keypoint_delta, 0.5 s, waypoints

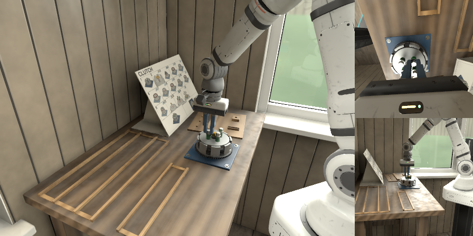R 116 403 736, 0 100 0, -91 0 42, 12. Base. Camera 507, 0 44 90, 100 -1 0

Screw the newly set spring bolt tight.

R499500500472500494531500507 B500500500
